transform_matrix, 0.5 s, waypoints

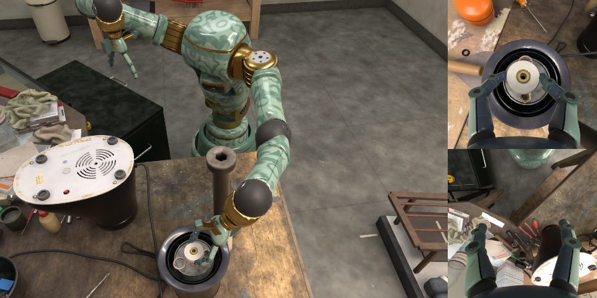R 352 -103 268, 0 0 -100, 0 100 0, 83, tips 0 -50 96, 0 49 97. L 605 357 163, 55 -38 -74, -57 -82 0, 35, tips 0 24 96, 0 -22 96. Camera 819 583 776, -56 -41 -72, -60 80 1
right matrix: -1.000 -0.001 -0.001 0.352 -0.001 1.000 -0.003 -0.103 0.001 -0.003 -1.000 0.268; gripper: 0.083; thumb: 0.000 -0.050 0.096; index: 0.000 0.049 0.097
left matrix: 0.612 -0.569 0.549 0.605 -0.424 -0.822 -0.380 0.357 0.667 0.000 -0.745 0.163; gripper: 0.035; thumb: 0.000 0.024 0.096; index: 0.000 -0.022 0.096

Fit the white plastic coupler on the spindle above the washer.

left matrix: 0.581 -0.591 0.559 0.603 -0.492 -0.803 -0.337 0.354 0.648 -0.079 -0.757 0.157; gripper: 0.020; thumb: 0.000 0.013 0.094; index: 0.000 -0.006 0.092
